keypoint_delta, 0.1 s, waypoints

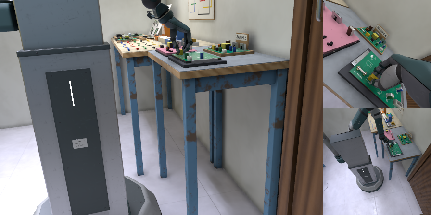R 72 148 1202, 1 100 1, 97 -1 25, 6, tips 15 36 124, 24 57 125, 7 57 125. Base. Camera 993, -2 31 95, 100 6 0

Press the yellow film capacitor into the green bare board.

R500506500505500501493500498t502523490i497488495m499488494 B499500500
